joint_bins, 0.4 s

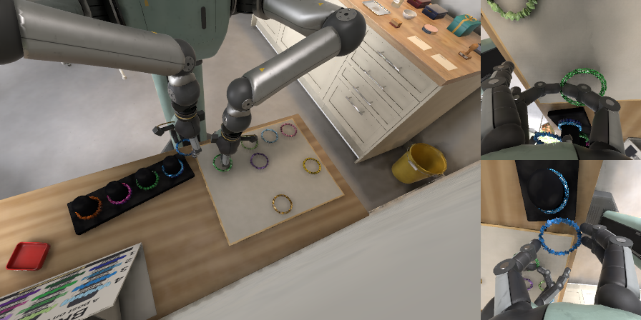R joints 116 18 -115 131 -66 10 7, 360 -83 93, 0 -8 -100, -98 -22 2, 65, tips 0 -42 145, 23 38 147, 0 41 146, -23 78 145. L joints 99 19 -110 111 -65 10 -15, 406 22 38, -15 -10 -98, 94 -31 -11, 1, tips 0 11 128, 23 -78 145, 0 -7 130, -23 -77 146. Torso joints 736. Base. Camera 780 -141 713, -42 28 -86, 40 91 9

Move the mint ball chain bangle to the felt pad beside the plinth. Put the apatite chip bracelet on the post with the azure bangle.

136 186 120 131 136 138 58 101 128 128 128 128 128 128 128 128 128 128 128 128 111 107 147 151 134 95 220 0 128 128 128 128 128 128 128 128 128 128 128 128 128 128 128 128
